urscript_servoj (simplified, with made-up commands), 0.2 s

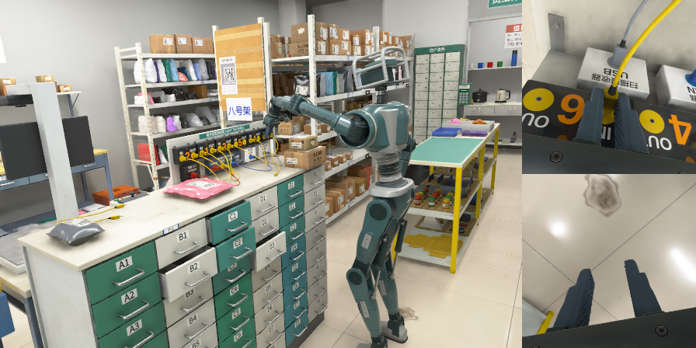R joints 2 56 -85 80 -164 25 -81, 92 -379 584, -1 -1 -100, 44 90 -1, 34. L joints 114 12 -115 55 105 -72 44, 660 110 1191, 39 2 -92, -5 100 0, 13. Torso joints 486. Base. Camera -742 1847 1515, 63 -74 -24, -77 -63 -6
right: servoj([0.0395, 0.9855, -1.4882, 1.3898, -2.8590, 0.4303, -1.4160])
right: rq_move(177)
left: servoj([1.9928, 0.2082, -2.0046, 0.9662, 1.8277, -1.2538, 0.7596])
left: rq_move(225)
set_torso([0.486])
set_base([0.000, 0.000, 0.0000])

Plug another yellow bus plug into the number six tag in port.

right: servoj([0.0476, 0.9841, -1.4952, 1.3872, -2.8456, 0.4301, -1.4245])
left: servoj([1.9631, 0.1790, -1.9995, 0.8871, 1.8082, -1.2244, 0.7253])
left: rq_move(254)
set_base([0.000, 0.000, 0.0001])
